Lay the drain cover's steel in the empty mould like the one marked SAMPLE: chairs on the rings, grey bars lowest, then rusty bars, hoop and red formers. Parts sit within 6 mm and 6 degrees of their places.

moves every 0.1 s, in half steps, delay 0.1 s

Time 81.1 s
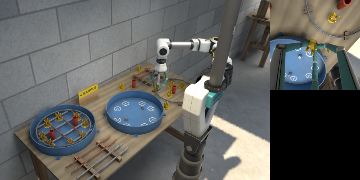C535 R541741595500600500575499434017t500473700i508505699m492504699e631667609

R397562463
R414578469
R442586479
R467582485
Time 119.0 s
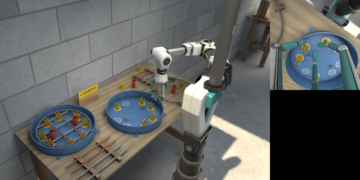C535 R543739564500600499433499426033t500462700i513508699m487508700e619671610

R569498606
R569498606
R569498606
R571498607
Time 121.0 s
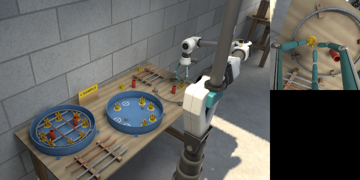C535 R593753642500600500433500426033t500462700i513508699m487508700e666662593

R498526498
R498554498
R500570496
R500562498
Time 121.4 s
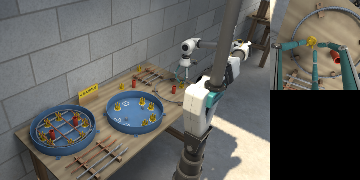C535 R593757642500600500433500426033t500462700i513508699m487508700e665663594

R502538496
R500518496
hold
hold
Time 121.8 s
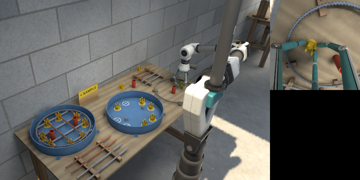C535 R593766642500600500433500426033t500462700i513508699m487508700e663665595

hold
Rt500508500i494497500m506497500
hold
Rt500508500i495497500
Rt500507500
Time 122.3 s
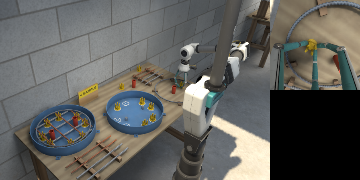C535 R593766642500600500433500426021t500469700i508505699m492505700e663665595

Rt500508500
Rt500508500i499498500m501498500
Rt500510499i498496500m501496499
Rt500511498i498494499m501494498
Rt500512497i497493498m502492497
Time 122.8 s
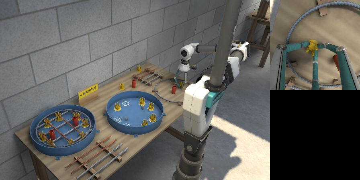C535 R593766642500600500433500426018t500474701i508506700m492506700e663665595

Rt500511497i497491497m502491497
Ri498490497m502489497
hold
hold
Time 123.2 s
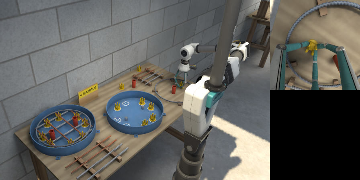C535 R593766642500600500433500426017t500473700i507505699m492504699e663665595

R498472496
R493446493
R471418483
R450410470
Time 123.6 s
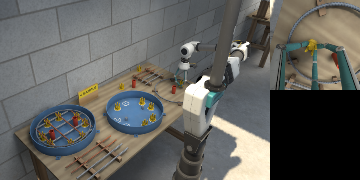C535 R592761642500600500433500426017t500472701i507505699m492504699e664664594

R424418455
R406434448
R393454441
R389468438
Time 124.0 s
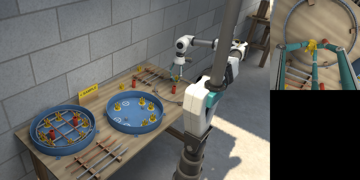C535 R578747635500600500433500426017t500472701i507505699m492504699e660664597

R387480436500498500500
R387488436
R387494436e411520534
R385496436
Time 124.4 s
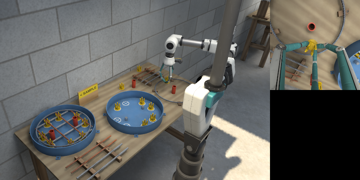C535 R559744624500600500434500425017t500472701i507505699m492504699e647669603

R385496436
R387496436
R387498436
R387498436
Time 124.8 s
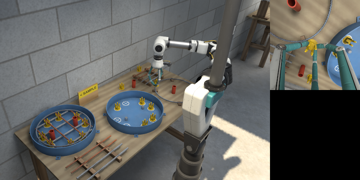C535 R538744613500600500434500425017t500472701i507505699m492504699e629672609

R385498436500498502500
R387500436
R387502436
R387508436
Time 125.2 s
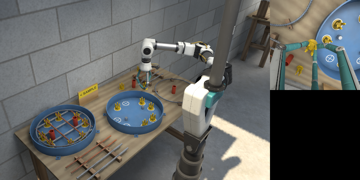C535 R518744602500600500434500424017t500472701i507505699m492504699e609676610

R387516436e385512482
R391528438
R401542443
R414558450
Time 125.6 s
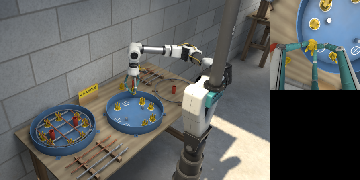C535 R498748591500600500434500424017t500472701i507505699m492504699e588679607

R439568465
R464570477
R485558489
R496542496
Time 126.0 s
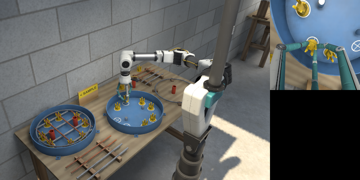C535 R488760586500600500434500425017t500472701i507505699m492504699e576684602

R500524498
hold
hold
hold
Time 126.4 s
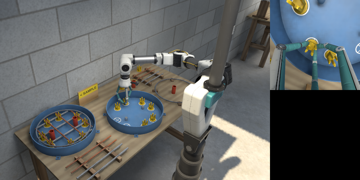C535 R487765586499600500435500424017t500472701i507505699m492504699e575687601

Rt500492500i505503499m494504500
Rm495503499
Rt500492500i505503499m495503499
R500498496500500498500t500492499i505503500m497502500
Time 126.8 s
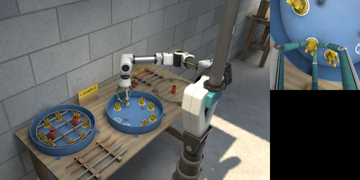C535 R487765586499600500434500424029t500465700i512507698m487507698e575687601

Rt500495499i502501501m499501501
Rt500498499m500500501
R500496498t500501500m501500501
Rt500502500
hold
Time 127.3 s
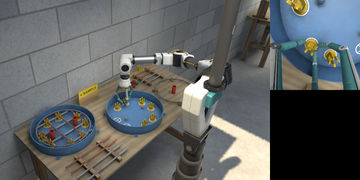C535 R487765585500600500434500424033t500462699i514508699m486508700e575687601

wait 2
R500470498
R500442498500498500500
R500404504500486500500
R499384512500472500500
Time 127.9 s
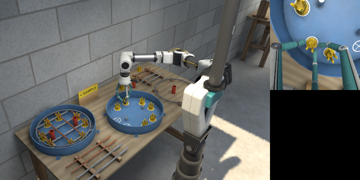C535 R487759586500600500435500424033t500462699i514508699m486508700e575685602

R497376530500448500500
R496386550502428500500
R493408576502416500500
R492432598500412500500
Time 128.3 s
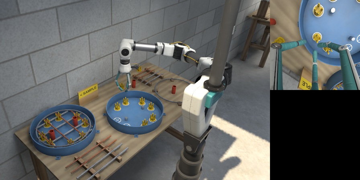C535 R487739592500600500463500407033t500462699i514508699m487508700e575675604

R490460612500410500500
R490482620500408500500
R490506620502408500500
R490528616502410500500
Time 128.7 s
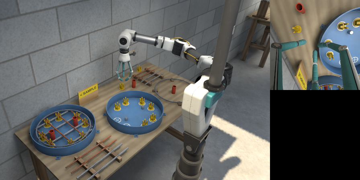C535 R485732612500600499517499401033t500462699i514508699m487508700e574668604

R491558600502414500500
R493580582502422502500
R496592552504442502500
R498586528504466502500
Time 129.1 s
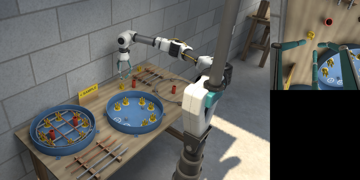C535 R483743630501600499562499422033t500462699i514508699m487508700e568670601

R499556508
R500526500502494500500
R500504496
hold
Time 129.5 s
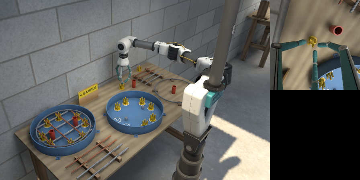C535 R483753633500600500570500429033t500462699i514508699m487508700e566674600

hold
R502526496
R504554496500502500500
R505572494
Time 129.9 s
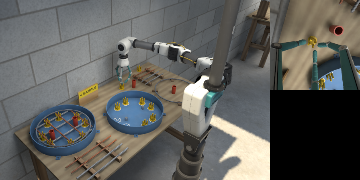C535 R483755632500600500571500429033t500462699i514508699m487508700e566675600

R502562496
R500538496
R500516496
hold
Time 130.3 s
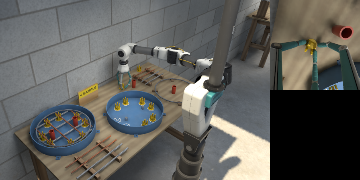C535 R483766632500600500570500429033t500462699i514508699m487508700e566680598

hold
hold
Rt500508500i494497500m506497500
hold
Rt500508500i495497500m505497500
